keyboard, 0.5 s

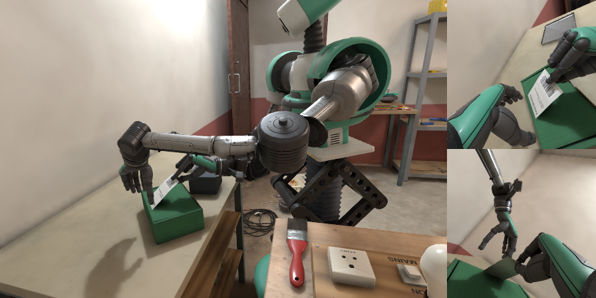R -174 316 706, -85 46 -24, -46 -89 -7, 0, tips 15 39 124, 17 49 125, 6 45 62, -10 43 56, -22 42 51. L -246 330 635, 4 100 1, 52 -1 -85, 77, tips 15 -2 125, 21 -92 126, 4 -96 125, -12 -97 122, -27 -94 107. Base. Camera 456, -2 31 95, 100 6 0

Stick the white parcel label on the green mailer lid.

R> d11 f33 w5 L> d29 f3 s4 k1 q3 j1 x39 thumb 0 -16 0 index 0 15 0 middle 0 19 0 ring 0 19 0 little 0 15 1
